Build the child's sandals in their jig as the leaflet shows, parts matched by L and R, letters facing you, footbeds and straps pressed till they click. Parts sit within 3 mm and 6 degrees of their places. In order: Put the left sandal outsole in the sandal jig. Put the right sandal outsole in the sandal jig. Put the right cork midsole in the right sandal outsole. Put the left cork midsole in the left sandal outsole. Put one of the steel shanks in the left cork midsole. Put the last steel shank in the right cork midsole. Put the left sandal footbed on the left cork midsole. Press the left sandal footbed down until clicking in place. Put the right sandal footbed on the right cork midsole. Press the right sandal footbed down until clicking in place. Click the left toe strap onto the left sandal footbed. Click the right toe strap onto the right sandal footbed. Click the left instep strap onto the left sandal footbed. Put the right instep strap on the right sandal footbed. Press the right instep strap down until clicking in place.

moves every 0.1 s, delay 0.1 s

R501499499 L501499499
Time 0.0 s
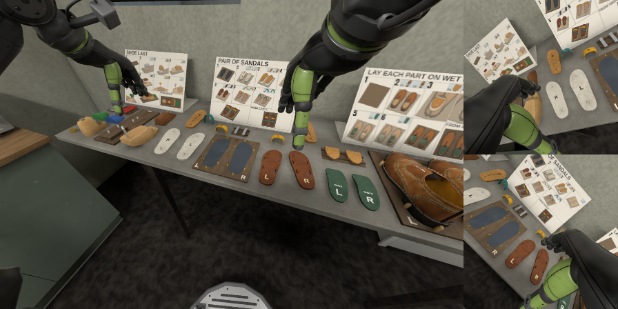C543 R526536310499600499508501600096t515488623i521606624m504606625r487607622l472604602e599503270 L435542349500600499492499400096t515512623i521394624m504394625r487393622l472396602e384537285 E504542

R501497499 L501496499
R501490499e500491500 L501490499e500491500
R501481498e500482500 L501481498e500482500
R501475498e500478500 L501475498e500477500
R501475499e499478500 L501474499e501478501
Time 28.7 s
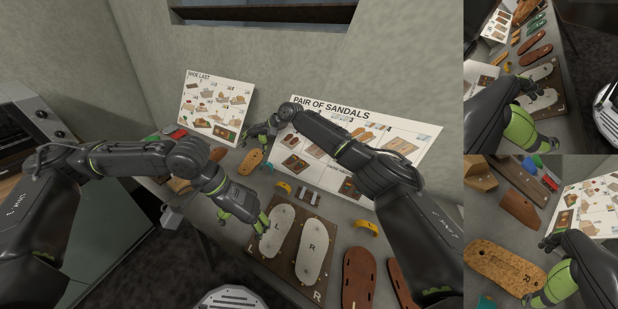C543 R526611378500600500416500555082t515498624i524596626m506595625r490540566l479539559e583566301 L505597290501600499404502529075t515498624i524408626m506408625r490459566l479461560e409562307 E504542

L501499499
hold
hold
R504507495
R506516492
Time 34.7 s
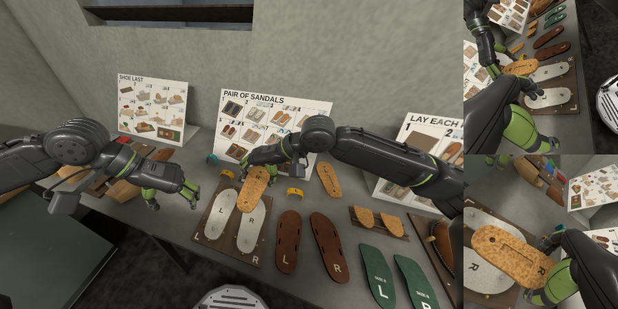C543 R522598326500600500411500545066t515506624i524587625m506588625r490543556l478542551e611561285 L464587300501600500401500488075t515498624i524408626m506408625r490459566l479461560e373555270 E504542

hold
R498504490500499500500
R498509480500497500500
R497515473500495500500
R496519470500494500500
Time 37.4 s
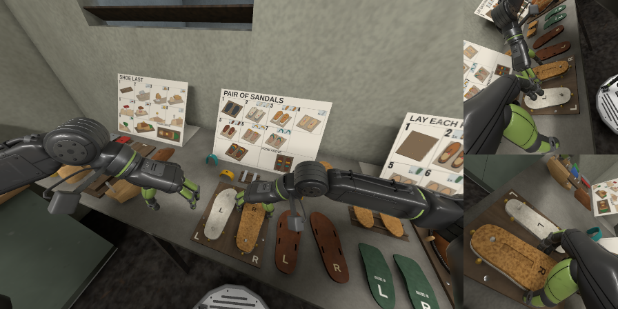C543 R519618309500600500406500535075t515502624i524592625m506592625r490543556l478542551e614572279 L464587301501600500401501488075t515498624i524408626m506408625r490459566l479461560e373555270 E504542

Rr500498506l501498505
R500499499r500498504l500499503 Lt500501500i499498500m500506499
Rr500497504l501498505 Lt500506500i496493500m499526491
Rr500498504l500499504 Lt500511499i493489499m499541473
Rl501499504 Lt500512499i493489498m500538457
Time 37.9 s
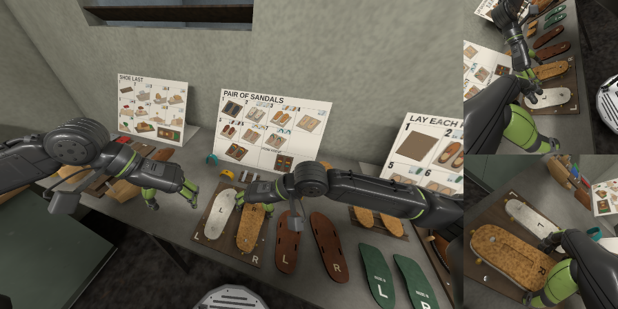C543 R519618309500600500406500535078t515500624i524593625m506593625r490540561l478540556e614572279 L464587301501600500401501488072t515502624i521403626m505426620r490459566l479461560e373555270 E504542

Li497493499m500522464
Rr500500502 Lt500504499i498497499m501507478
Rl500500501 Li498500500m501502493
Rr500501501 Lm500500495
Rr500501501 Lm500500497
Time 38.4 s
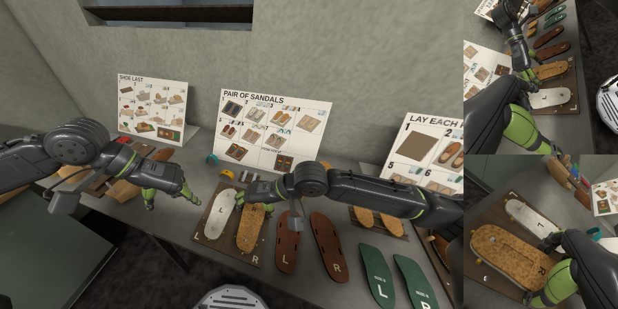C543 R519618309500600500406500535078t515500624i524593625m506593625r490539565l479539559e614572279 L464587301501600500401501488071t515512623i516395624m506456577r490459566l479461560e373555270 E504542

hold
hold
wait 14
R501492499 L492497496500499500500t500496501i500502501
R503484500500499500500t500499500i500501500m500501500 L484495494500498500500t500484501i500512502
R518479506 L480495493500497500500t500483499
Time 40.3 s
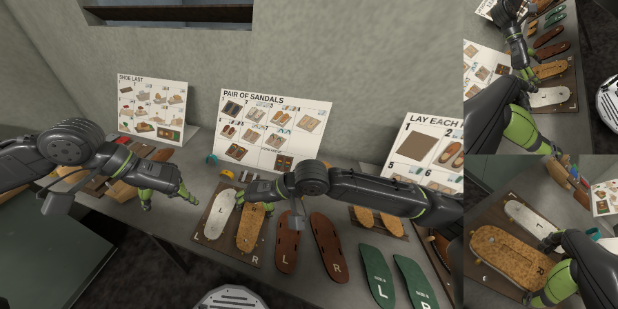C543 R519616309500600500406500535078t515500624i524593625m506593625r490540566l479539560e613572279 L462587300501600500401501487069t515510623i515396624m506456574r490459566l479461560e372555268 E504542

R534479514500498500500i500501500 L481495493500496500500t500486495i500513497
R544483518500497500500 L487496495t500490490i500510492
R546488519500497500500e518488477 L494498497t500497494i500511485
R547492520500497500500 L498499499t500497494i500504492
R547494520500496500500 Lt500497493i500503493
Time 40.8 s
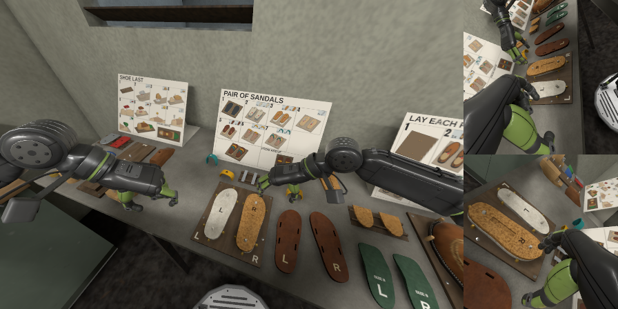C543 R539607318500600500405500530080t515499624i524594625m506594625r490540566l479539560e622565270 L454585298501600500401501483038t515490616i515419614m506456574r490459566l479461560e369554257 E504542

R546496520500495500500 Lt500495496i500501501m500500499
R546496520501495499500 Lt500498496i500501497m501500500
R547497519501496499500 Lm501500500
R547498519500496499500 Li500500498m500500501
R546498519500496499500
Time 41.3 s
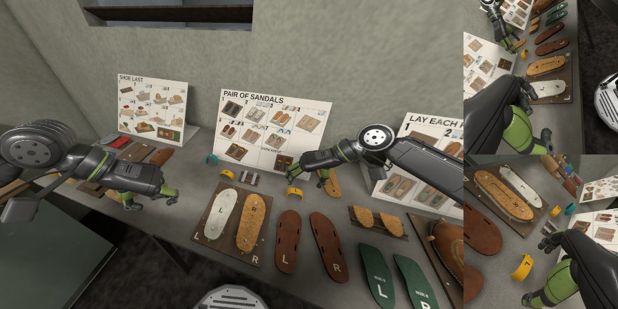C543 R565606329500600500403500522080t515499624i524594625m506594625r490540566l479539560e626564263 L454585298501600499401501483033t515486609i515420610m507456574r490459566l479461560e368554257 E504542

R545498519500496500500e498496505
R546499520500496500500
R545499520501497499500
R539499516
R531499512
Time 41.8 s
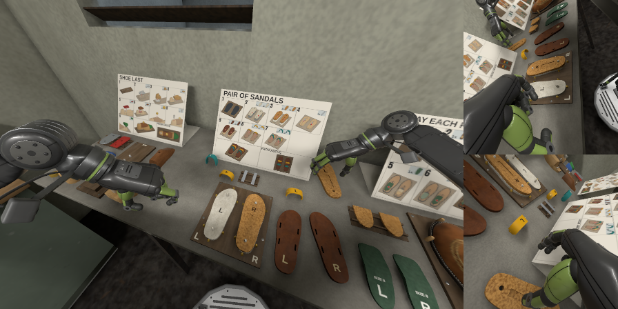C543 R590606340499600500401499516080t515499624i524594625m506594625r490540566l479539560e624563266 L454586298501600499401501483034t515487609i515420611m506456575r490459566l479461560e368553257 E504542

R519499508
R510498504
hold
R501499499
hold
hold
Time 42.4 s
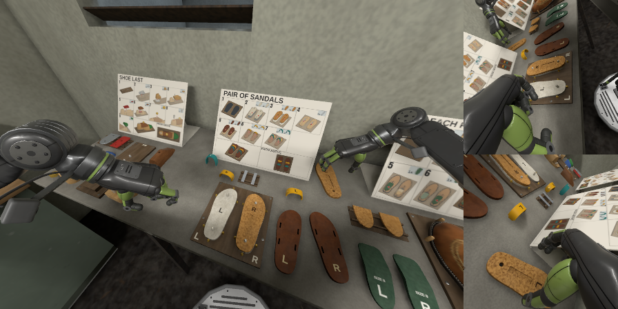C543 R598605343500600500401500516080t515499624i524594625m506594625r490540566l479539560e622563269 L454585298501600499401501483034t515487609i515420611m506456575r490459566l479461560e368553257 E504542

hold
R499499499
hold
R498499499
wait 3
R500507496500499500500t500502500i500499500m500499500
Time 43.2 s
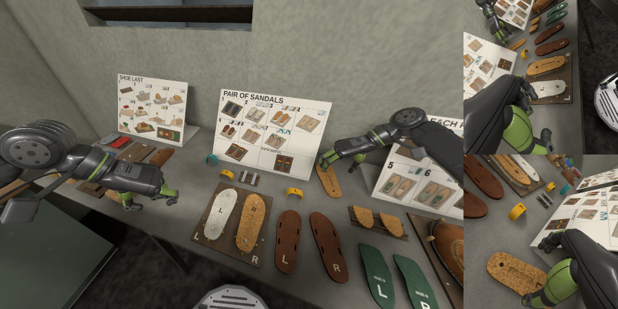C543 R597606343500600500401500516080t515499624i524594625m506594625r490540566l479539560e622563269 L454585298501600499401501483034t515487609i515420611m506456575r490459566l479461560e368553257 E504542

R499516492t500507501i500497501m500497500r500500499l500500499
R499522491t500502500i500499500m500499500r499500500l501500500
R500524491t500505500i500497500m500497500r500500499l500500499
R500524494t500499500i500501500m500499500r500500501l501500500
R499521498t500505500i500498500m500496500r500500499l500500499e500503500
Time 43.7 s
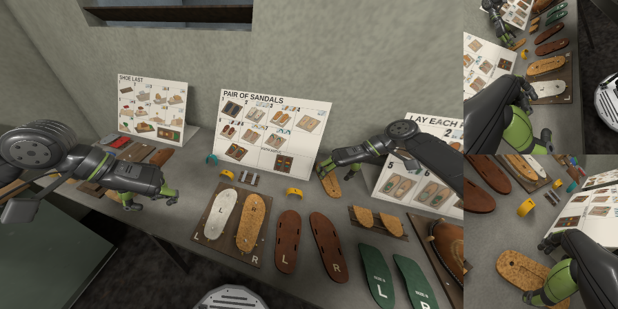C543 R597615340500600500401500515073t515503625i524592626m506592625r490540566l479539559e624566266 L454585298501600499401501483034t515487609i515420611m506456575r490459566l479461560e368553257 E504542

R499514500t500499500i500499500m500499500r500500501l500500501e499502502
R500507500t500504500i500496500m500495500
R500502499t500509500i500489500m500489500
hold
Ri500496500m500495500
